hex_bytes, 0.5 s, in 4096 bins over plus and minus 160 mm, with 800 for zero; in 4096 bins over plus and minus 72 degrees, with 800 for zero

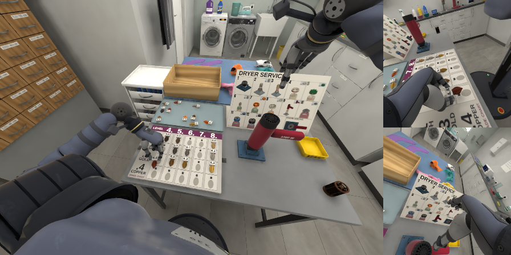R 306 207 407, 0 100 0, 46 0 89, 96, tips 15 -12 123, 21 106 124, 4 106 125, -13 107 122, -28 104 102. L -154 488 260, -1 92 -40, -100 0 3, 10, tips 15 -29 124, 15 -63 126, 7 -45 63, -10 -43 56, -22 -41 51. Base. Head 27 49. Camera 549, 0 75 66, 100 0 0

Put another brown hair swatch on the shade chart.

8008008008008008000008008008008008008008008008008008008008008008008997F29597B48078B2FFF800800800800800800800800800800800800800800800800800800800800
